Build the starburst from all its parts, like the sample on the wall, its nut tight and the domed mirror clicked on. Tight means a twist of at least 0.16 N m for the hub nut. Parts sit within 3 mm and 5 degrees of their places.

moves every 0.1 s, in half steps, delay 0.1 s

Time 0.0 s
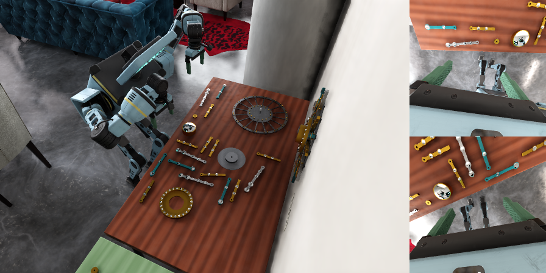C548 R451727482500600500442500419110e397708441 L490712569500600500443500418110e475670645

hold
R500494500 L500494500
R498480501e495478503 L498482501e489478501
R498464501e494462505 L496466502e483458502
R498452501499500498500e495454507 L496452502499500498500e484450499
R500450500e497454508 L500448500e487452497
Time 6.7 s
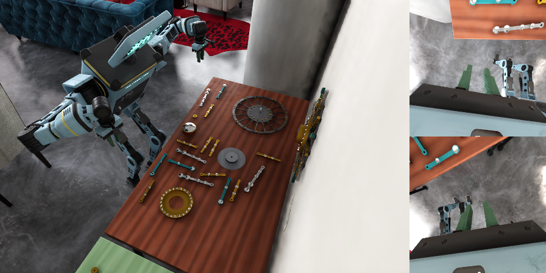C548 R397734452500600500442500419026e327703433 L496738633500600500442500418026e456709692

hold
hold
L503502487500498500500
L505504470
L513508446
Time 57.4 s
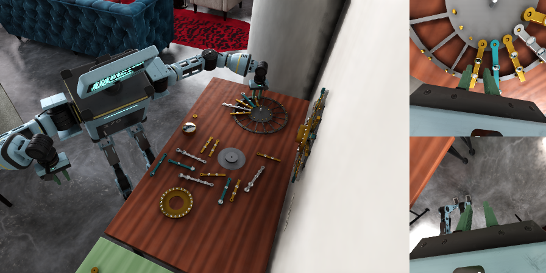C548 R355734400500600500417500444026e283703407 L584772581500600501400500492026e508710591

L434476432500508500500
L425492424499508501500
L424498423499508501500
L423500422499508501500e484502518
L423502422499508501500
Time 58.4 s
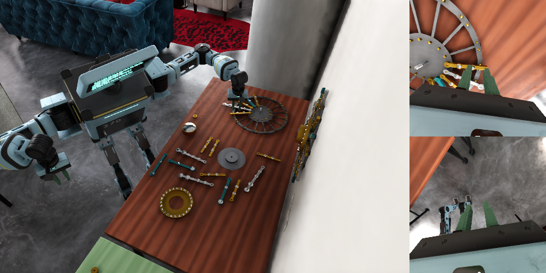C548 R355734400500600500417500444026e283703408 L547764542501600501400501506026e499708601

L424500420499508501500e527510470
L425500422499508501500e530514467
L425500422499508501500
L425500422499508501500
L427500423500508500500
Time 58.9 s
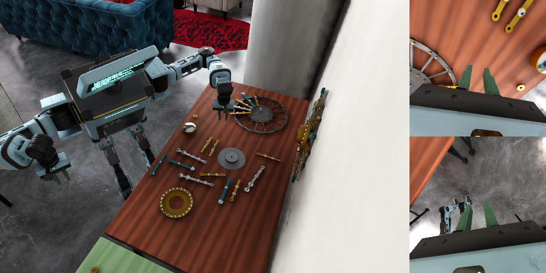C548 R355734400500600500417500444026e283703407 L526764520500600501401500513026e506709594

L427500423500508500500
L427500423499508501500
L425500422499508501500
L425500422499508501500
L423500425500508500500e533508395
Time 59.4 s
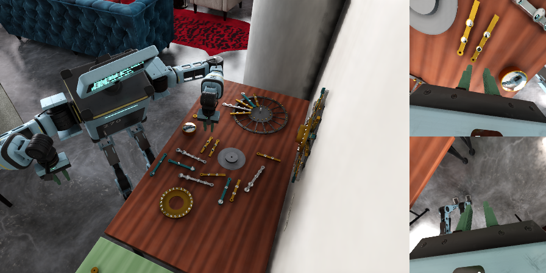C548 R355734400500600500417500444026e283703407 L506764499500600500402500521026e518713574

L421500429500508500500
L419498432499508501500
L413500438499508501500
L411500441499508501500
L408500444499508501500e491504384
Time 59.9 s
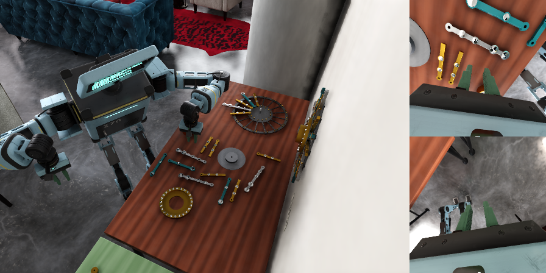C548 R355734400500600500417500444026e283703407 L484764479500600500404500528026e524716543

L408500444500508500500e483500382
L408498444500508500500e471502380
L408498444499508501500e463504386
L411502446499508501500e455502395
L415508448499508501500
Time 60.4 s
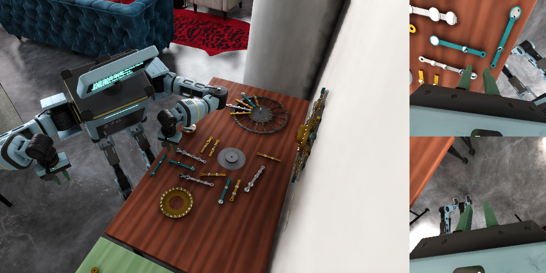C548 R355734400500600500417500444026e283703407 L458764463500600500406500535026e517717510

L426516454499506501500
L455524472500504500500
L484526488
L499516499
hold
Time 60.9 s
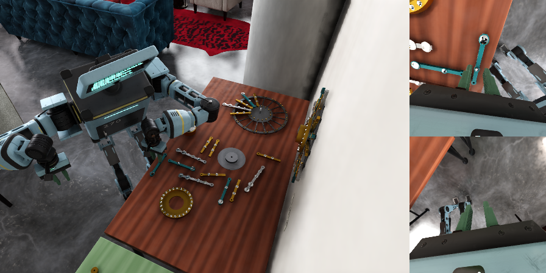C548 R355734400500600500417500444026e283703407 L443769453500600501408500540026e507720493

L500500500
hold
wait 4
L501500501
hold
hold
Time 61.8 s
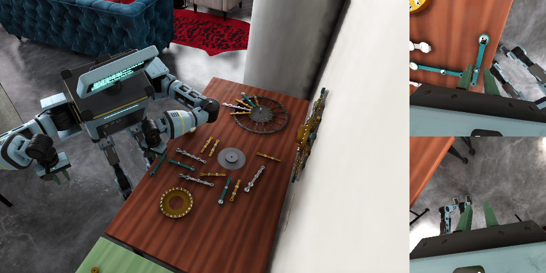C548 R355734400500600500417500444026e283703407 L443770453500600500408500540026e508721493

hold
L500510500
L499524499500498500500
L497538500
L497548500499498501500
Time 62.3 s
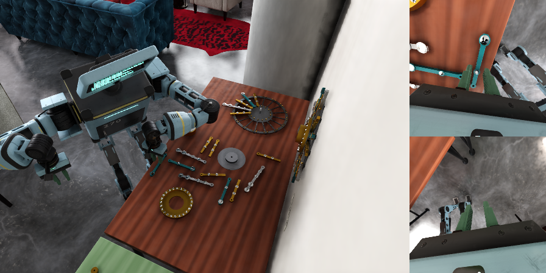C548 R355734400500600500417500444026e283703407 L443773453500600500408500539026e508722493

L500542500
L500528500
L499514499
hold
hold
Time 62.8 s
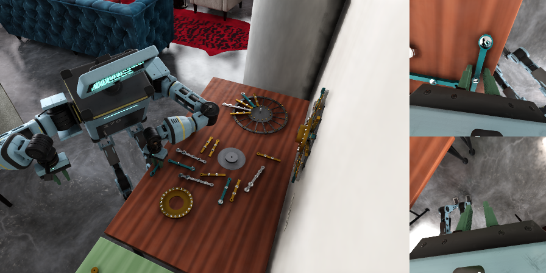C548 R355734400500600500417500444026e283703407 L443782453500600500408500538026e507728494

L500500500500500500474
hold
hold
hold
hold
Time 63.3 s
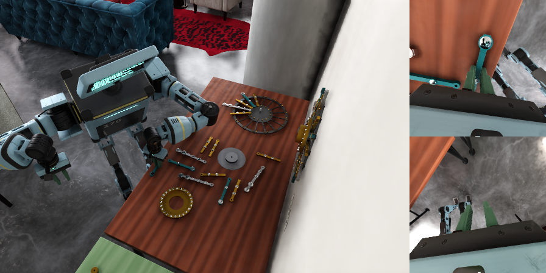C548 R355734400500600500417500444026e283703407 L443782453500600500408500538011e507728494

hold
L501486501
L501468501
L507442504e506462500
L516424512501502499500e515450508
L543436533501508499500e535460542
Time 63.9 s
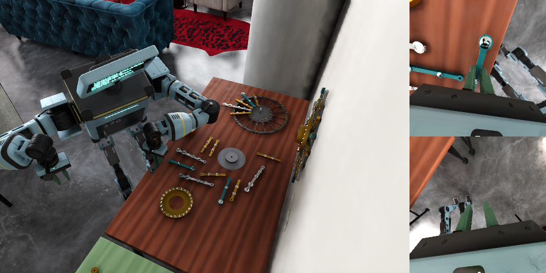C548 R355734400500600500417500444026e283703407 L444772454500600499408500538011e508724494

L569462552501512499500e548476576
L585482561500514500500e552488604
L588494564503516500500e547494612
L588500564503516500500e540496623
L588502564501516499500
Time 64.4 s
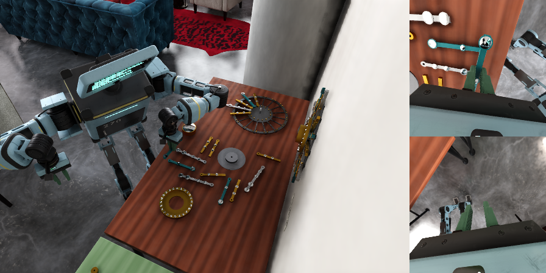C548 R355734400500600500417500444026e283703408 L464764469499600500413499550011e520717516

L590502565501516499500
L588502564501516499500
L588500564501514499500
L588500564501516499500
L588500564501516499500
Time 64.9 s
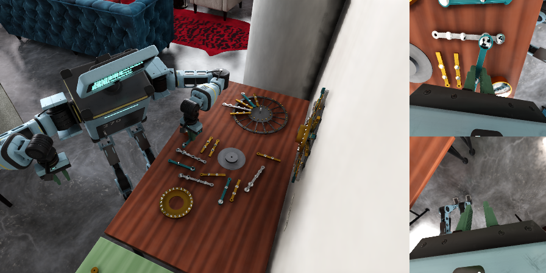C548 R355734400500600500417500444026e283703408 L488765487500600500422500562011e523716551

L588500564501516499500
L588500564501516499500
L588500564500516500500
L588500564501516501500
L589500562501516499500
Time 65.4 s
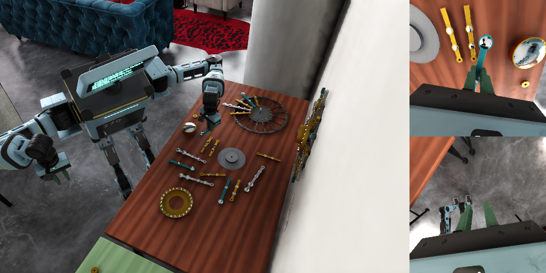C548 R355734400500600500417500444026e283703408 L513765505499600500432499573011e515712579

L589500562501516499500
L587500562501516499500e475496539
L588500564501516499500e479500532
L589500562500516500500e484502523
L589500562500516500500
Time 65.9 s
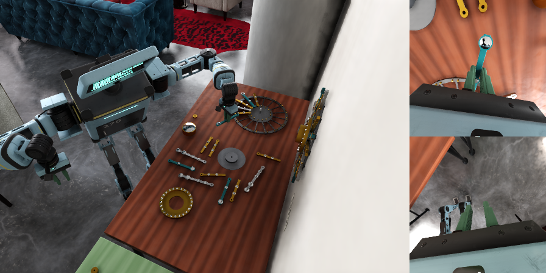C548 R355734400500600500417500444026e283704407 L537765523500600501444499583011e508710592

L587506562501514499500
L572524552501512499500
L556542540501510499500
L532546521501506499500
L510536504
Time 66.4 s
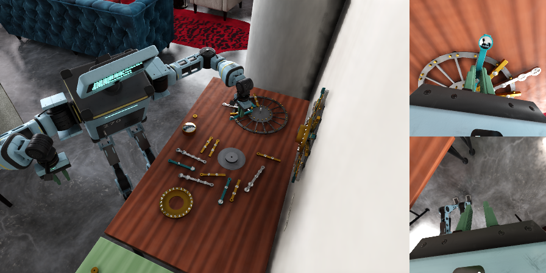C548 R355734400500600500417500444026e283703408 L556771537500600501453499588011e506709594

L499518499
L499506499
hold
hold
hold
L499506499499502501500
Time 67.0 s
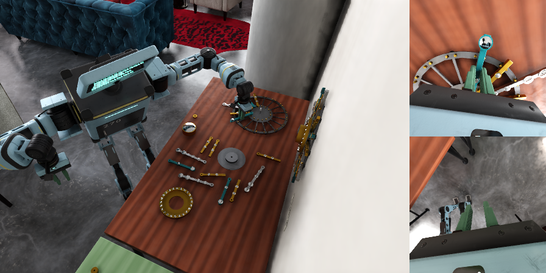C548 R355734400500600500417500444026e283703408 L557775537500600502454499589011e507710593

L498512496
L500514497497500500500
L500512500
L500510500
L500510500
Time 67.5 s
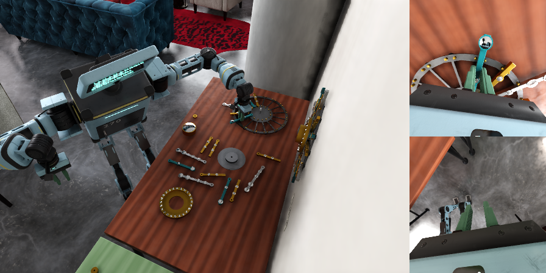C548 R355734400500600500417500444026e283703407 L557778537500600500454500589011e507710593

L500508500
L500504500500500500515
hold
hold
hold
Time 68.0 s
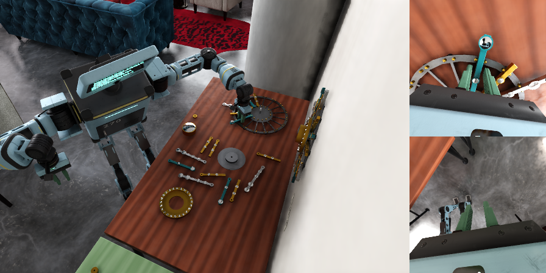C548 R355734400500600500417500444026e283703407 L557779537500600500454500589026e507710593

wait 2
L500486500
L499470499
L491446492500498500500
L481430483500494500500
L459444462500486500500
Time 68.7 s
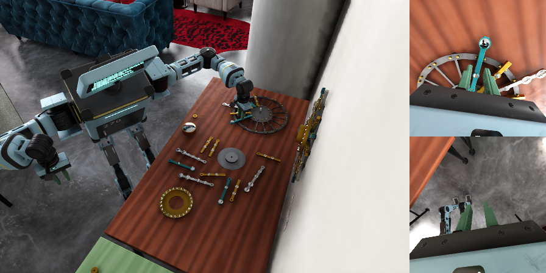C548 R355734400500600500417500444026e283703407 L555770536500600500453500588026e506709593

L436470442501478501500
L424488429501474501500
L423498427500474500500
L424500429500474500500
L423500427499474501500
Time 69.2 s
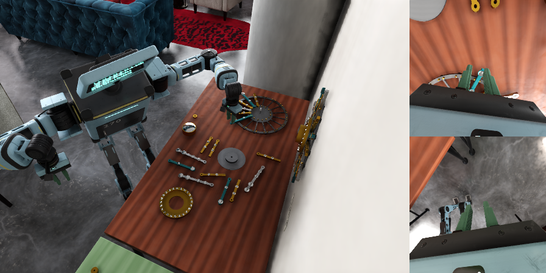C548 R355734400500600500417500444026e283703407 L537764518500600500436500576026e509709590

L423500427499474501500
L423500427499472501500
L423500427499472501500
L424502429499474501500e532508429
L430508434500476500500e528504428
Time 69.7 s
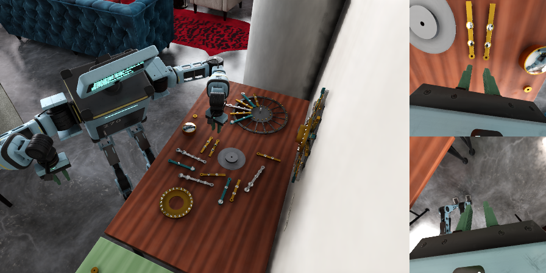C548 R355734400500600500417500444026e283703407 L516764498500600500418500558026e517713576

L439514442500480500500
L461524465499488501500
L487526488499494501500
L499518499
hold
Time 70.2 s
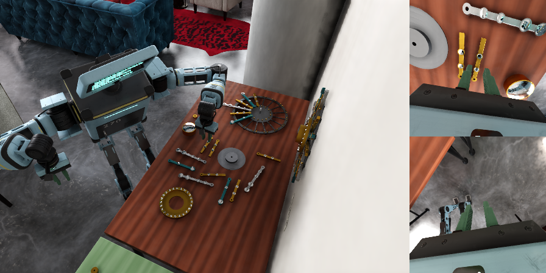C548 R355734400500600500417500444026e283703407 L505770488500600500412500547026e521715562

hold
hold
hold
L499510501
L499524501
L499538501500498500500
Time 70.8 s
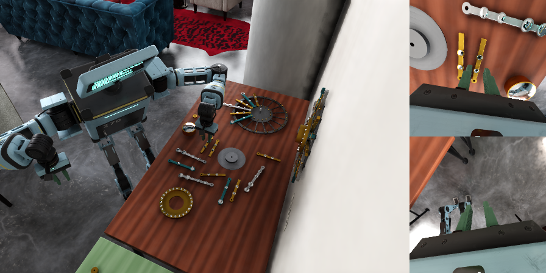C548 R355734400500600500417500444026e283703408 L505771488500600500412500547026e521716562

L500546500
L500540500
L500528500
L500514500
hold
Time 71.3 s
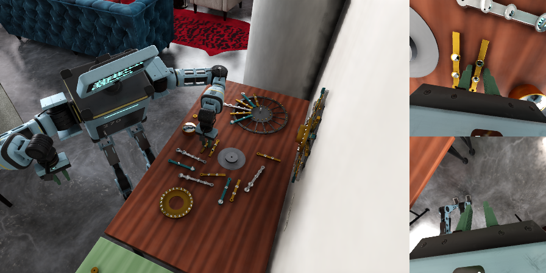C548 R355734400500600500417500444026e283703408 L505781488500600500411500546026e521719562

hold
L500500500500500500474
hold
hold
hold
hold
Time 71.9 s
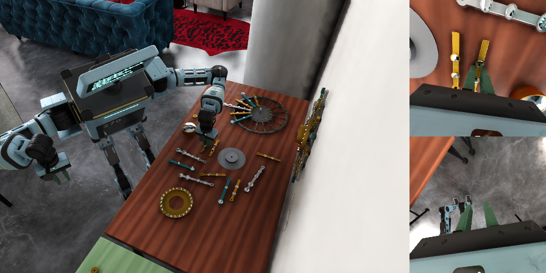C548 R355734400500600500417500444026e283703408 L505781488500600500411500546011e521719562

hold
L500488500
L500470500
L504444504
L515428511
L541436526500504500500
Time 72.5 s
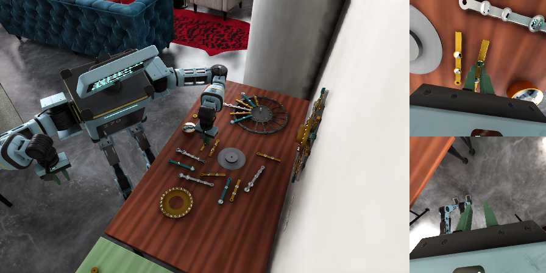C548 R355734400500600500417500444026e283703408 L506775488500600500411500546011e521717563

L566458543500508500500
L581480554500508500500
L586494557501508499500
L588500555503508500500
L588500555500510500500
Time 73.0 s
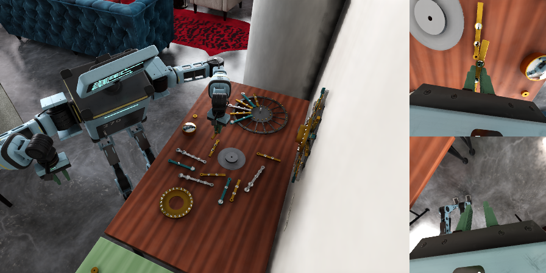C548 R355734400500600500417500444026e283703408 L523764500500600500414500551011e517713576

L586502557500510500500
L588502558501508499500
L588500558501508499500
L588500555501510499500
L588500555501510499500
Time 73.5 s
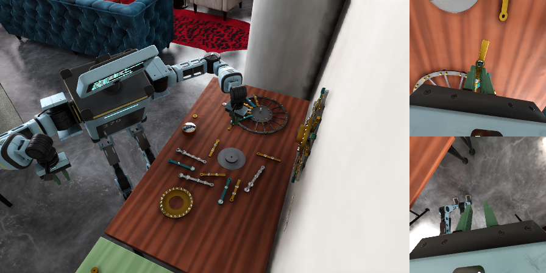C548 R355734400500600500417500444026e283703408 L547765516499600500419499559011e513711584

L585506555500508500500
L567528545500506500500
L548548530500506497500
L528548514
L509534502
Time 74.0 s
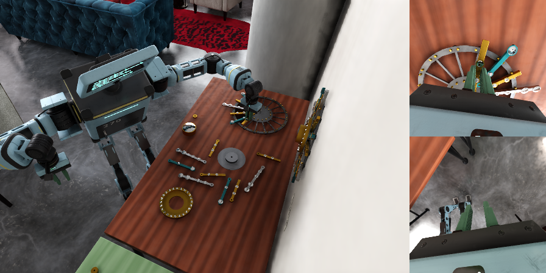C548 R355734400500600500417500444026e283703408 L567770529499600500424499564011e513712583

L499518499500500500500
hold
hold
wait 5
L499502499
hold
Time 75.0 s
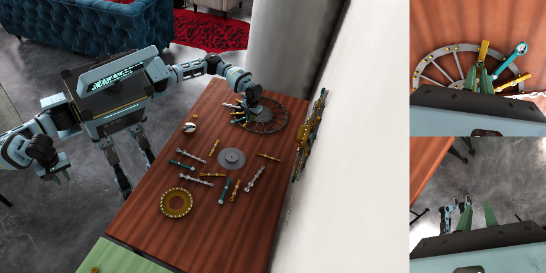C548 R355734400500600500417500444026e283703408 L568775530500600500424500565011e513712583

L500500500
hold
L500500500
L500506500
L499510499
L499512499
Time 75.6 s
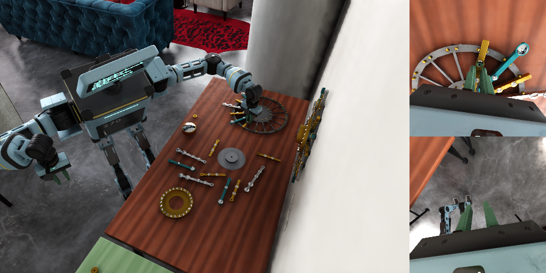C548 R355734400500600500417500444026e283703408 L568776530500600500424500565011e514712583

L500512500
L500512500
L500510500
L500506500
L500502500500500500515
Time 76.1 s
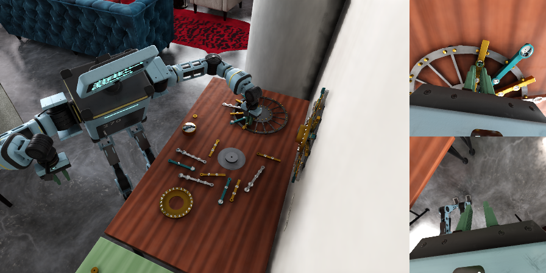C548 R355734400500600500417500444026e283703408 L568779530500600500424500565011e514713582

hold
hold
hold
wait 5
L501498499
hold
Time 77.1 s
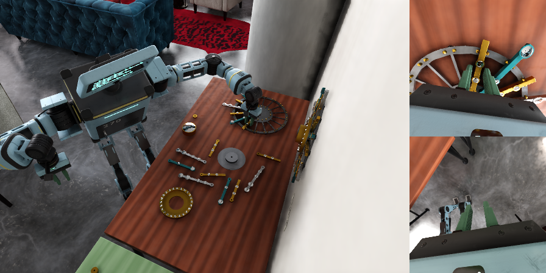C548 R355734400500600500417500444026e283703408 L568779530500600500424500565026e514713582

L500500500
hold
L499498501
L500486500
L500468497
L494444489500504500500
L483430477500508500500
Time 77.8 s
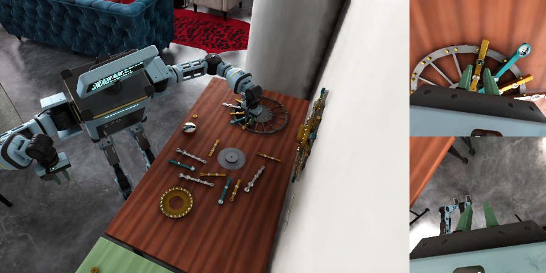C548 R355734400500600500417500444026e283703408 L568775529500600500424500565026e514712582

L465446449500518500500
L448474423501526501500
L439490412501530501500
L439498410500532500500
L439500410499532499500
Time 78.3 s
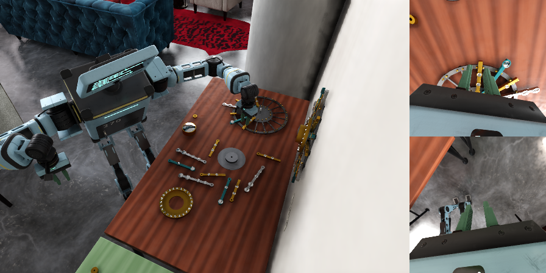C548 R355734400500600500417500444026e283703408 L557764514499600501437499578026e516713577

L438500411500530500500
L438500411500530500500e520510440
L439500410500530500500e518508435
L437498408500532500500
L439498410500532500500
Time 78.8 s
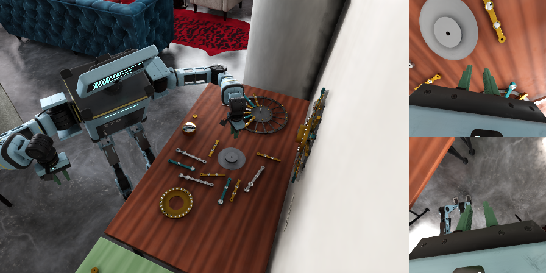C548 R355734400500600500417500444026e283703408 L540764489500600500463500593026e521717562

L439498410500530500500
L438500411500530500500
L438500411497530500500
L440500411497530500500e494506411
L440500411500530500500e490500407
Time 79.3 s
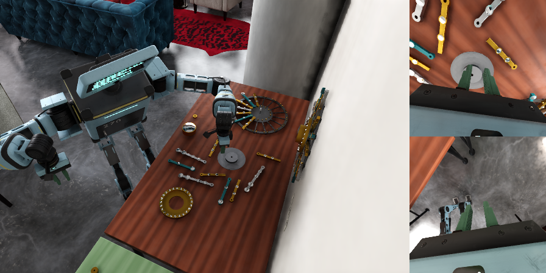C548 R355734400500600500417500444026e283703408 L523764464500600500492500600026e523721539

L439500410500532500500e484498407
L438498411500532500500
L439500412499530499500
L444508416499528499500
L451514426500526500500
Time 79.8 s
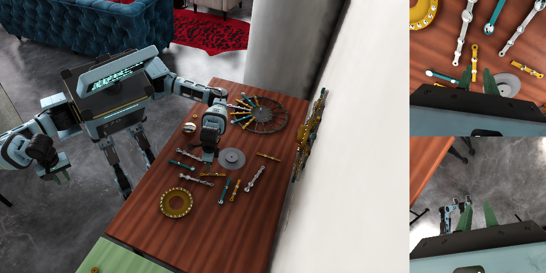C548 R355734400500600500417500444026e283703408 L507764439500600500521500598026e518721513

L468522455500516500500
L488526484
L499520499
hold
hold
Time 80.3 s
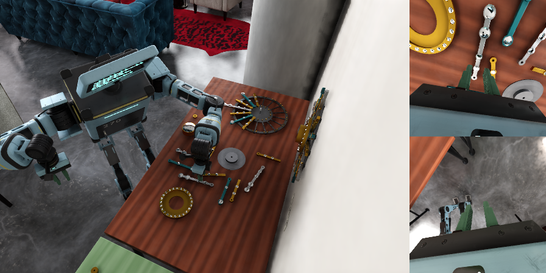C548 R355734400500600500417500444026e283703408 L500770428500600500533500594026e513723502

hold
hold
L500512500
L500526500
L499540499500498500500
L499548499
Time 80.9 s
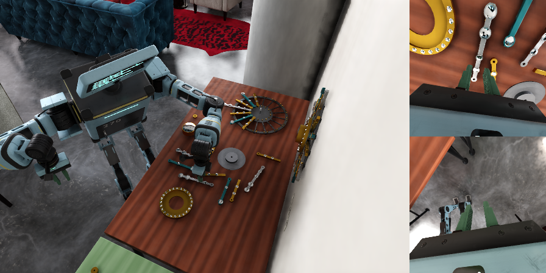C548 R355734400500600500417500444026e283703408 L500773428500600500533500594026e513725502

L499542499
L500530500
L500516500
hold
hold
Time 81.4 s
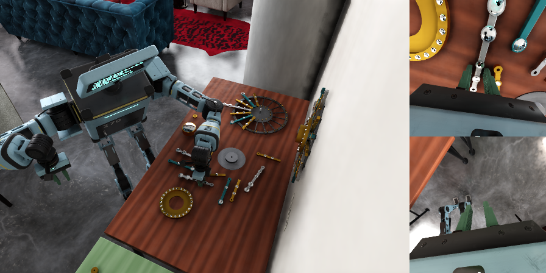C548 R355734400500600500417500444026e283703408 L500782428500600500532500595026e512729503

L500500500499500501474
hold
hold
hold
hold
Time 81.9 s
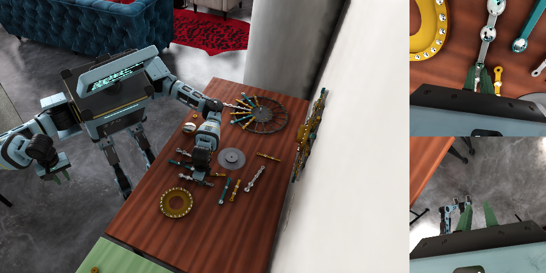C548 R355734400500600500417500444026e283703408 L500782428500600500532500595012e512730503

hold
L500488500
L501470501e504480498
L504444504501498499500e507466501
L508426512501494499500
L524432533500484500500
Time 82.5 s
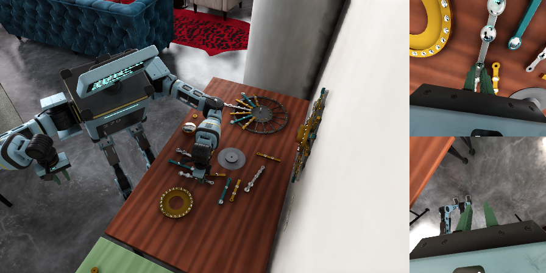C548 R355734400500600500417500444026e283703408 L500776428500600500531500595011e513726503

L547454556501474501500
L560478571500468503500
L562494575499466501500
L562500575500464500500
L562500575501464501500e519492577
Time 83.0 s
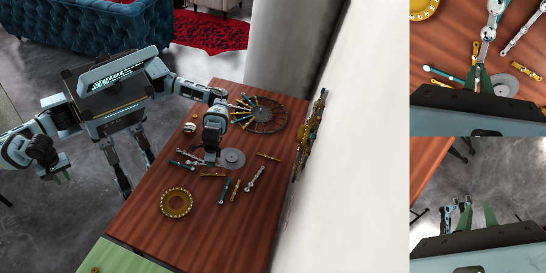C548 R355734400500600500417500444026e283703408 L512765443500600499508501600011e520722518

L563500576501464501500
L563500576500464500500
L562500575500464500500
L563502573501464501500
L563502573501464501500
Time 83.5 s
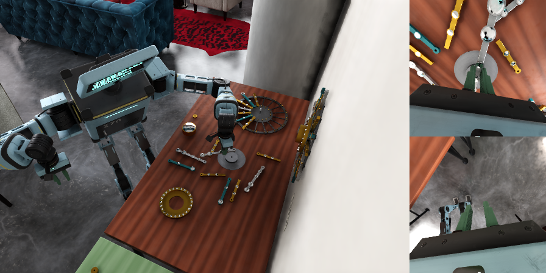C548 R355734400500600500417500444026e283703408 L529765464500600500473500596011e523721540

L563500576500464500500
L562500575500466500500
L562500575500466500500e494482554
L562500575503464500500
L563500573500464500500
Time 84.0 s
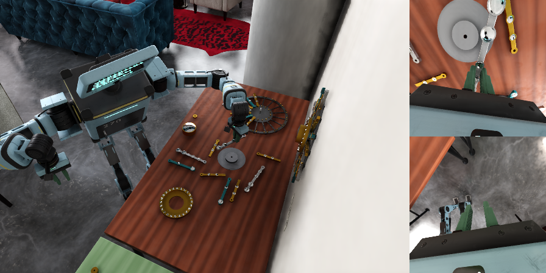C548 R355734400500600500417500444026e283703408 L546765485500600500443500582011e522718557

L563502573500464500500
L563500576500464500500
L562500575500464500500
L562500575500464500500
L563502573500464500500
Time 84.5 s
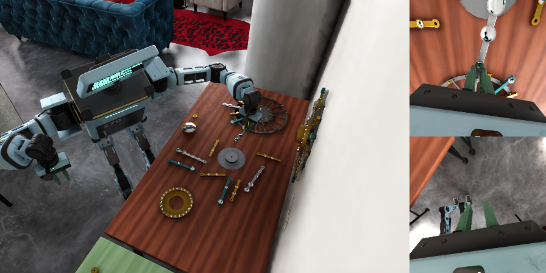C548 R355734400500600500417500444026e283703408 L563765506499600500418499557011e520716568

L560506571500466500500
L551526560501472499500
L538546545501480499500
L520546523500488500500
L506532505500496500500
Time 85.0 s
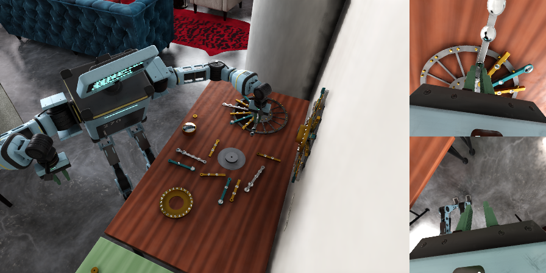C548 R355734400500600500417500444026e283703408 L578770524500600501405500532011e519716571

L499516499
L499506499
hold
hold
hold
L497504500
